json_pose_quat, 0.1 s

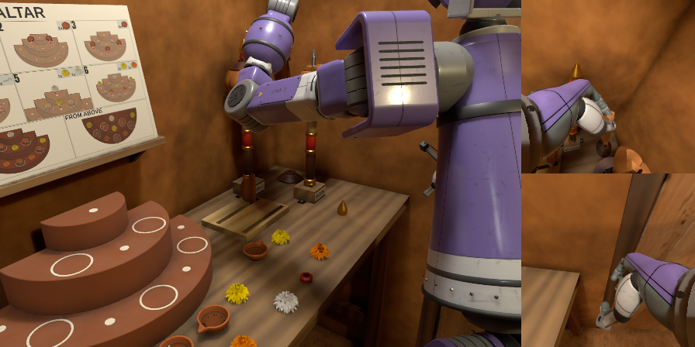R 435 -183 69, 34 22 -91, 54 -84 0, 30, tips 16 16 107, 16 78 108, 6 43 74, -10 40 66. L 659 232 457, 49 -55 -67, -67 -73 11, 1, tips 16 -36 124, 17 -59 125, 7 -45 63, -10 -43 55. Base. Camera -549 451 562, 92 -11 -37, -12 -99 -2
{"right": {"position": [0.435, -0.183, 0.069], "rotation": [0.060, -0.938, -0.277, -0.198], "gripper": 0.030, "thumb": [0.016, 0.016, 0.107], "index": [0.016, 0.078, 0.108], "middle": [0.006, 0.043, 0.074], "ring": [-0.010, 0.040, 0.066]}, "left": {"position": [0.659, 0.232, 0.457], "rotation": [0.193, 0.859, -0.311, 0.357], "gripper": 0.001, "thumb": [0.016, -0.036, 0.124], "index": [0.017, -0.059, 0.125], "middle": [0.007, -0.045, 0.063], "ring": [-0.010, -0.043, 0.055]}, "base": [0.000, 0.000, 0.000]}

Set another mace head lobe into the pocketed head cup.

{"left": {"position": [0.656, 0.229, 0.457], "rotation": [0.198, 0.860, -0.307, 0.356], "gripper": 0.000, "thumb": [0.018, -0.051, 0.119], "index": [0.019, -0.043, 0.119]}}
